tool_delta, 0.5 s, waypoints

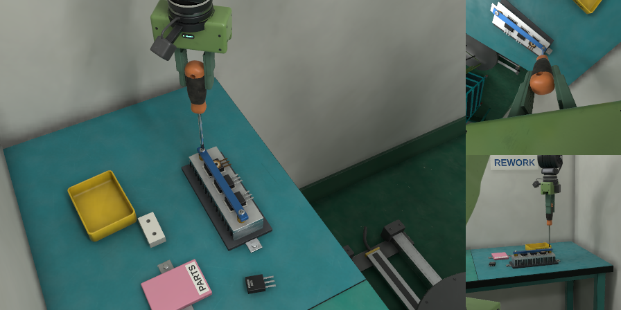R -64 541 614, 0 100 0, -98 0 21, 31. Base. Camera 769, -1 76 65, 100 1 0

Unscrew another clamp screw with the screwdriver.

R500498507500500545469 B500500500
